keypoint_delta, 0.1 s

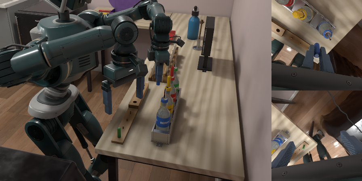R -24 429 692, 0 100 0, -71 0 -71, 110. L 97 504 997, 0 100 0, 16 0 -99, 13. Base. Camera 773, 1 49 87, 100 -2 0

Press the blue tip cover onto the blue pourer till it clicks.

R500500500 L519482479499500513504500486
